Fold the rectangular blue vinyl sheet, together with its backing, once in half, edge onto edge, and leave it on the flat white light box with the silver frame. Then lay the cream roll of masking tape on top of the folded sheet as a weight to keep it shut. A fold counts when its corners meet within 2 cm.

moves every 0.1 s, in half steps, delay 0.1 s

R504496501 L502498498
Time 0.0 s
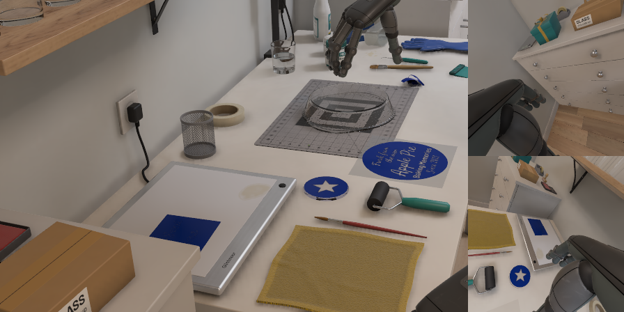C527 R563622589500600500407500463114t518487647i525624648m505625649r485625645l467623622e628523661 L544630372500600500593500536114t518513647i525376648m505376649r485375645l467377622e644613393

R504498501
R504502501e500510500 L502496498e494502499
R502510498e500518500 Le492508497
R502518498e498524500 Le491514494
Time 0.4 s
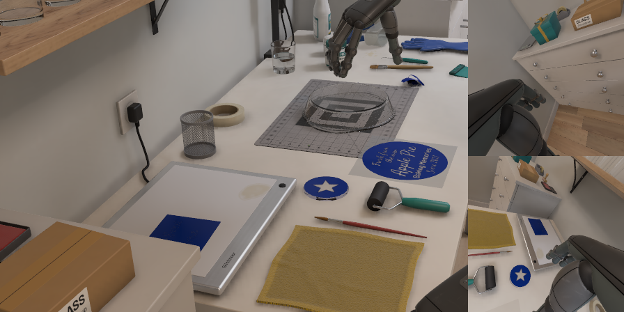C527 R563623589500600500407500463114t518487647i525624648m505625649r485625645l467623622e628524661 L544630372500600500593500536114t518513647i525376648m505376649r485375645l467377622e644613393

R502526498e498530500 Le487520492
R504532501e498536500 Le486522489
R504536501e498540500 Le484524487
R504542501e500546500 Le482526487
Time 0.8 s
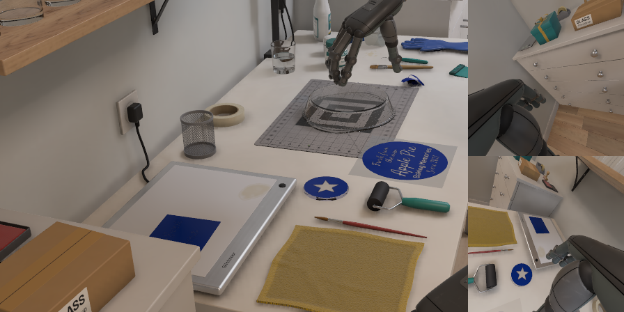C527 R563629589500600500407500463114t518487647i525624648m505625649r485625645l467623622e628530661 L544630372500600500593500536114t518513647i525376648m505376649r485375645l467377622e642618391

R502544500e500552500 Le480528484
R502548498e504560501 Le478528484
R502548498e502560500 Le478528484
R504548499e502558500 Le478528484
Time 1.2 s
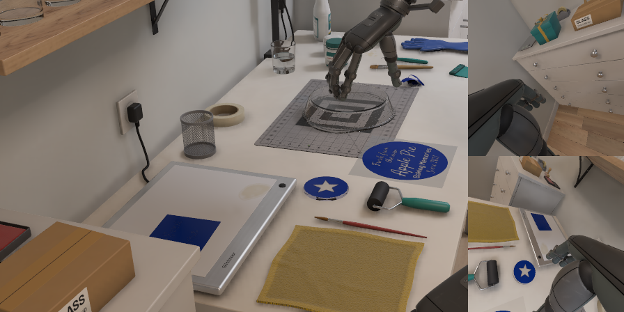C527 R563638589500600500407500464114t518487647i525624648m505625649r485625645l467623622e628540661 L544630372500600500593500536114t518513647i525376648m505376649r485375645l467377622e639623389

R504546501e500552500 Le478526484
R504544501e498548500 Le478526484
R504542501e492538499 Le478524484
R502536500e492534499 Le480522486
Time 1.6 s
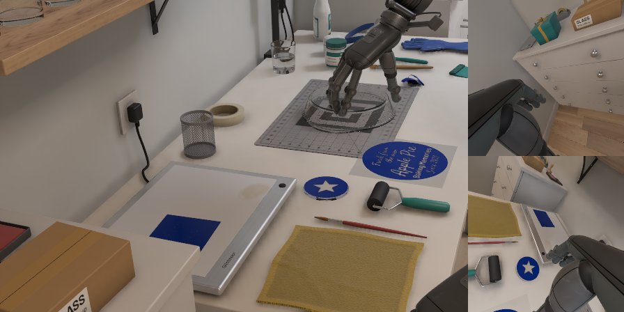C527 R563645589500600500407500464114t518487647i525624648m505625649r485625645l467623622e628546661 L544630372500600500593500536114t518513647i525376648m505376649r485375645l467377622e636626387

R502530498e494530499 L502500498e484518489
R502522498e498528500 Le487512492
R504514501e500522500
R504506501e502514500
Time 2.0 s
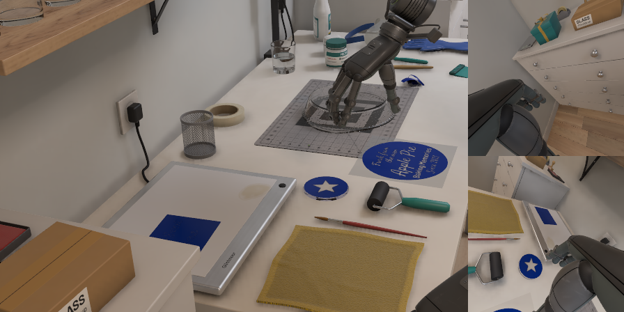C527 R563651589500600500407500463114t518487647i525624648m505625649r485625645l467623622e627551661 L544630372500600500593500536114t518513647i525376648m505376649r485375645l467377622e633630384

Re502508500
hold
hold
R482498489500504502500t500502501i500498501m500498500r500498500l500498501
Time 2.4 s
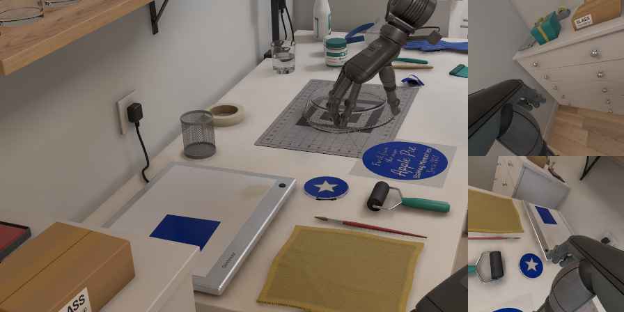C527 R563652589500600500407500463114t518487647i525624648m505625649r485625645l467623622e627553661 L544630372500600500593500536114t518513647i525376648m505376649r485375645l467377622e633630384

R459498477500508502500t500506501i500494501m500494500r500494500l500496502
R441498464500512500500t500509501i500491501m500491500r500491500l500494503
R434498458500514500500t500510500i500490500m500489500r500490500l500494503
R429498453500514500500t500510500i500490500m500489500r500489500
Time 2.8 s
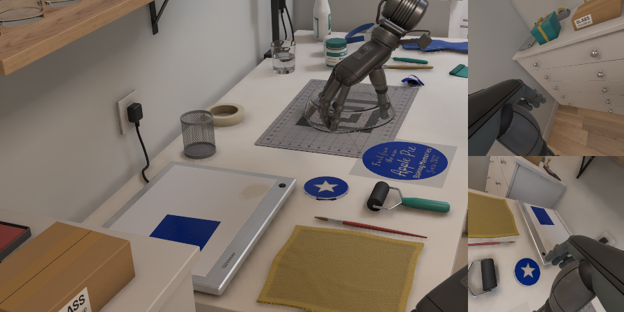C527 R556652586500600500405500468104t518495648i525616650m505618649r485618645l467618625e630567661 L544630372500600500593500536114t518513647i525376648m505376649r485375645l467377622e633630384

R422498448500516500500t500511500i500490500m500489500r500489500l501495502
R414496445500516500500t500511500i500490500m500489500r500489500l501494502
R407496439500518502500t500511500i500490500m500489500r500489500l500494503
R399496436502520502500t500511500i500490500m500489500r500489500l500493503
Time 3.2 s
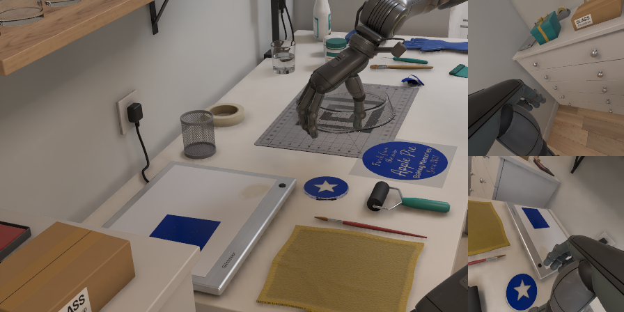C527 R540652576500600500402500479075t518509648i525602650m505602649r485602645l467610628e620605648 L543630372500600500593500536114t518513647i525376648m505376649r485375645l467377622e633630384

R396498434502522502500t500501500i500501500m500499500r500495500l500491502
R394498433502522502500t500511499i500495499m500497499r500496500l500489501
R394500433502522502500t500499500i500498500m500498500l500499500
R394502433502522502500t500503500i500496500m500495500r500498500l500501499
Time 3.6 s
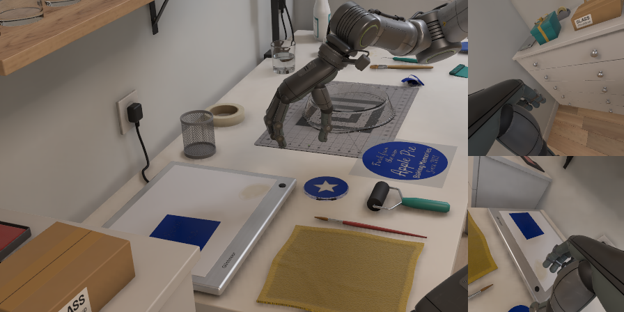C527 R523652566500600500400500490063t518517648i525597649m505598649r485596645l467599630e609623630 L543630372500600500593500536114t518513647i525376648m505376649r485375645l467377622e633630384

R393508435502522502500t500506500i500496500m500498500l500498500
R393514435502522502500t500499500i500499500l500496500
R393520437502522502500t500502500i500498500m500499500l500499500
R395524437502522502500t500497500i500501500l500498500
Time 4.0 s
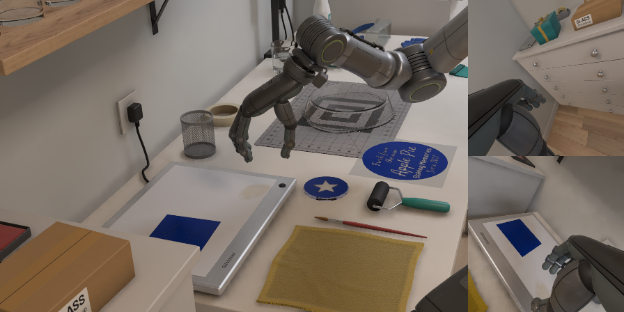C527 R504654554501600500400501503057t518519648i525593649m505594649r485595645l467599630e593635605 L543630372500600500593500536114t518513647i525376648m505376649r485375645l467377622e633630384

R395528439502524502500
R397532440501524504500
R396534442501524504500
R396536442501524504500i500499500
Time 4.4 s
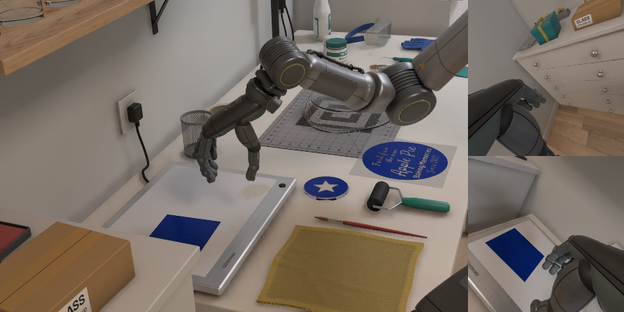C527 R486659543501600500401501516058t518518648i525594649m505593649r485595645l467597630e582637582 L543630372500600500593500536114t518513647i525376648m505376649r485375645l467377622e633631384

R398536444501522504500
R402534447501522504500
R416530455503520505500
R433524464501516504500
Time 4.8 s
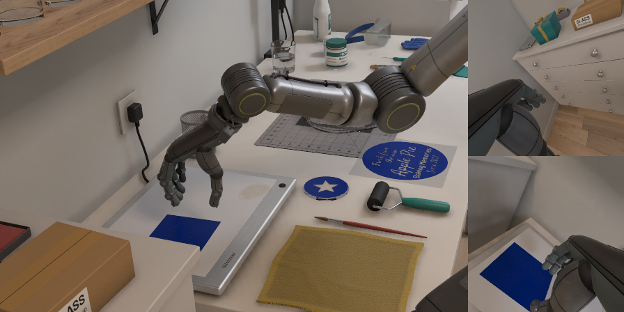C527 R468665532501600500404501529058t518518648i525593649m505593649r485595645l467597630e571632563 L543630372500600500593500536114t518513647i525376648m505376649r485375645l467377622e633631384

R457516480501512504500
R479508494501506504500
hold
hold
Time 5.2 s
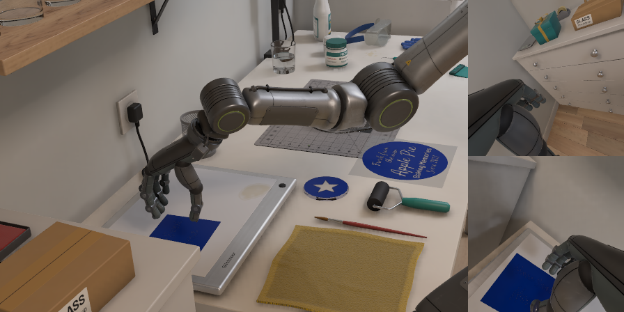C527 R461668528500600501406500534058t518518648i525593649m505593649r485595645l467597630e565626553 L544630372500600500593500536114t518513647i525376648m505376649r485375645l467377622e633631384

hold
hold
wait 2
R504496503
R503494505
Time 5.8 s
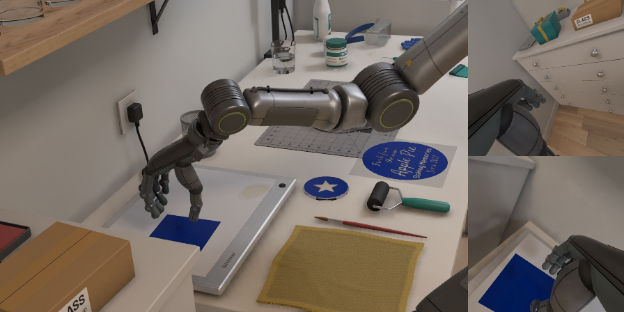C527 R460668528499600501406499535058t518518648i525593649m505593649r485595645l467597630e565626554 L544630372500600500593500536114t518513647i525376648m505376649r485375645l467377622e633631384

hold
hold
hold
R502522500
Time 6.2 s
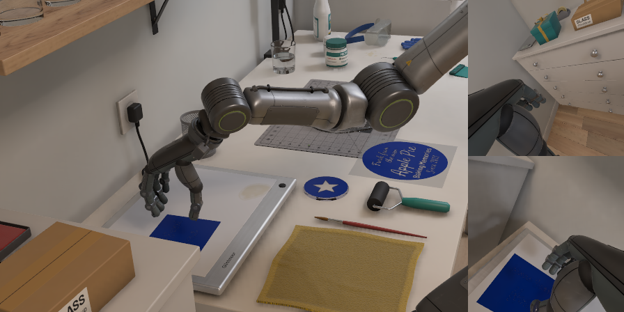C527 R461668529499600501406499535058t518518648i525593649m505593649r485595645l467597630e565626554 L544630372500600500593500536114t518513647i525376648m505376649r485375645l467377622e633631384

R502544498
R504556499
R504550501
R504540501
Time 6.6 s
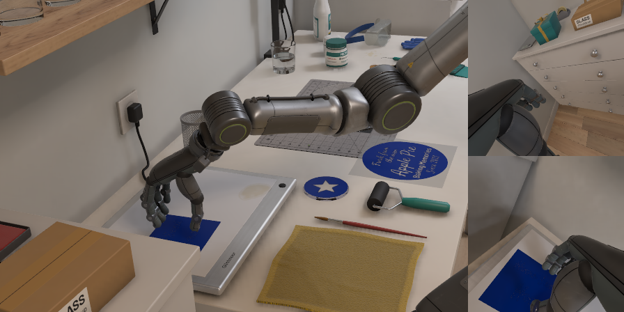C527 R461676529500600501406499535058t518518648i525593649m505593649r485595645l467597630e566628553 L543630372500600500593500536114t518513647i525376648m505376649r485375645l467377622e633631384

R504532501
R502520498
hold
hold
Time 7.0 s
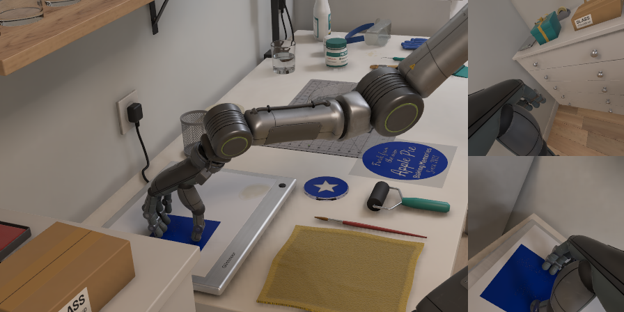C527 R461680529499600501406499535058t517517648i525593649m505593649r485595645l467597630e567628552 L544630372500600500593500536114t518513647i525376648m505376649r485375645l467377622e633631384

Rt501502500i500498500m500499500r500498500l500499500
Rt501501500i500499500m500500501r500495500l500495500
Rt501507500i500496500m500499500r500494500l500493500
Rt501514499i500493499m500497499r500495500
R504506501t502518498i500491499m500496499
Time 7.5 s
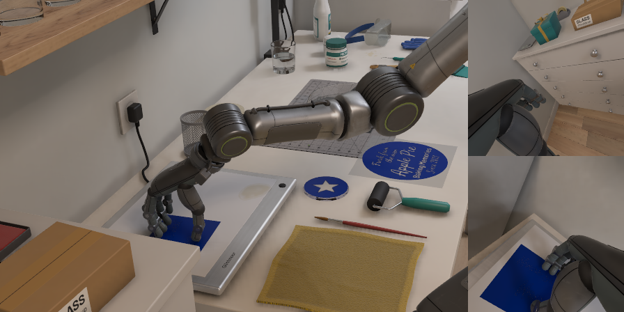C527 R460680529499600501406499535058t517517648i525592649m505593649r485591645l467593630e566628552 L544630372500600500593500536114t518513647i525376648m505376649r485375645l467377622e633631384

R504506503t502517498i500492499m500495499r500497500l500498500
Rt501513498i500493499m500494500r500495500l500496500
Rt500508499i500494500m500494500r500494500l500494500
Rt500506499i500493499m500494500r500494500l500494500
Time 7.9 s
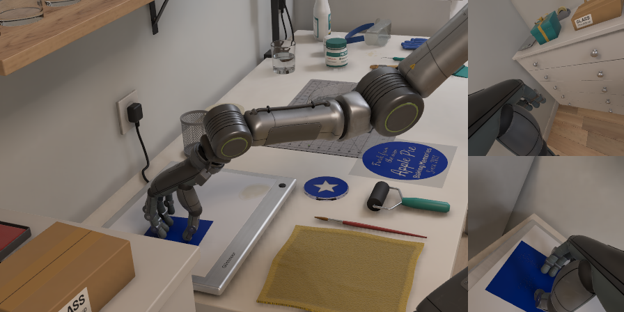C527 R460680529499600501406499534032t519536646i525584648m505587648r485586645l467589630e567628552 L544630372500600500593500536114t518513647i525376648m505376649r485375645l467377622e633631384

R506504501498500500500t499489502i500503501m500500501r500501500l500501500
Rr500503500
Rt499491502i500502501m500499501r500501500l500501500
R504504501t500500501m500500501r500495500l500495500
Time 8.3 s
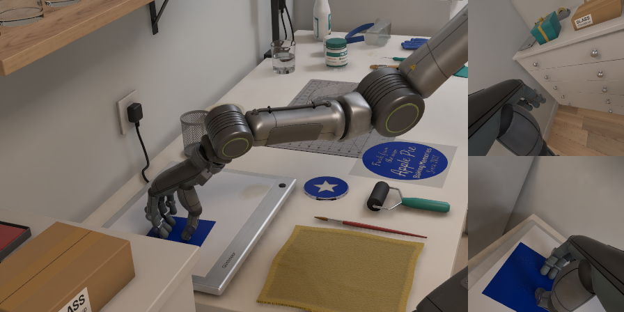C527 R460680529498600500406499534031t518534646i525582648m505583648r485584645l467587630e567629553 L544630372500600500593500536114t518513647i525376648m505376649r485375645l467377622e633631384

Rt501507500i500496500m500499500
Rt501512498i500494499m500498499
Rt501513497i500493499m500496499r500498500l500498500
R504502501t501510497m500496499r500498500l500497500
